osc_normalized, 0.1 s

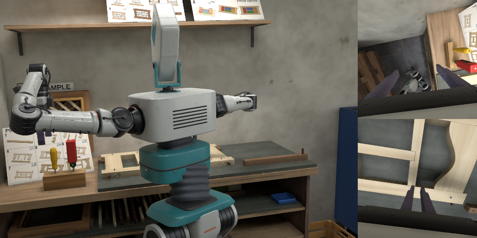R 321 -324 103, -8 5 -100, -43 -90 -1, 21. L 330 419 306, 0 0 -100, 88 -47 0, 128. Base. Camera -1072 835 620, 78 -60 -19, -62 -79 -4

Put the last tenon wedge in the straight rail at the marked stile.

[-0.082, -0.160, 0.001, -0.004, -0.006, 0.000, 0.68, 0.000, 0.000, 0.000, 0.000, 0.000, 0.000, -1.00, 0.000, 0.000, 0.000]
